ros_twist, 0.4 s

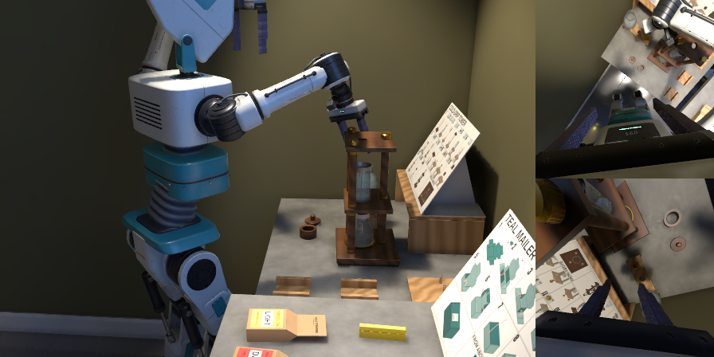R 597 -208 1001, 25 -23 -94, -15 95 -27, 62. L 302 4 1350, 0 0 -100, 0 -100 0, 128. Base. Camera -721 -1444 1555, 56 75 -34, 79 -61 -3

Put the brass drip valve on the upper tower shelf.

right_twist: {linear: {x: 0.015, y: 0.007, z: -0.097}, angular: {x: -0.53, y: 0.34, z: 1.09}}
right_gripper: {position: 0.062}
left_twist: {linear: {x: 0.000, y: 0.000, z: 0.000}, angular: {x: 0.00, y: 0.00, z: 0.00}}
left_gripper: {position: 0.128}
cmd_vel: {linear: {x: 0.000, y: 0.000}, angular: {z: 0.000}}
